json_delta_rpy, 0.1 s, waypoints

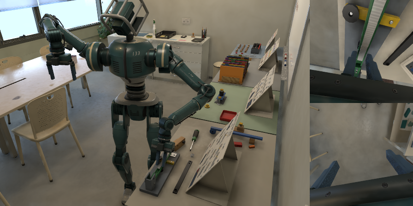R 390 -253 483, 0 0 -100, 0 100 0, 110. L 487 252 69, 40 -10 -91, 24 97 0, 22. Base. Camera 1439 435 925, -87 -18 -46, -19 98 -3

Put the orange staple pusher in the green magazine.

{"right": {"position": {"x": 0.1, "y": 0.2, "z": -0.5}}, "left": {"position": {"x": -11.7, "y": 7.9, "z": 20.0}, "rotation": {"roll": -0.8, "pitch": 0.3, "yaw": 0.0}, "grip": 0.28}, "base": {"forward": 0.5, "left": -0.2, "turn_left": 0.0}}
